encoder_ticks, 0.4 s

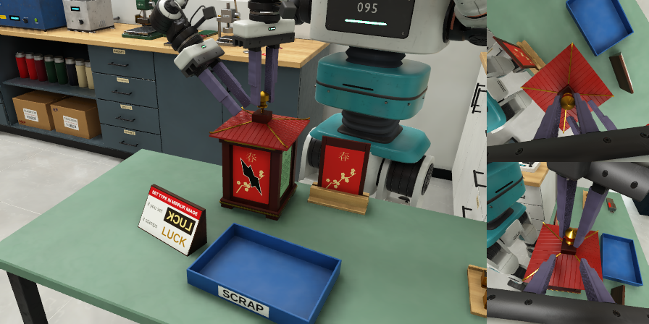R joints -41 136 19 102 -4 57 72, 410 -173 241, -15 69 -71, 98 21 0, 52. L joints 123 -12 -111 74 -50 76 146, 398 -121 266, 0 0 -100, 95 -32 0, 28. Torso joints 402. Base. Camera 1132 348 555, -72 -51 -46, -58 81 1
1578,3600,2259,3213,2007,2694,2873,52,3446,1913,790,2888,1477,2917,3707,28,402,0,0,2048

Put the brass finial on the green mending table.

1577,3599,2260,3212,2008,2695,2872,52,3471,1909,781,2880,1507,2921,3821,0,402,0,0,2048
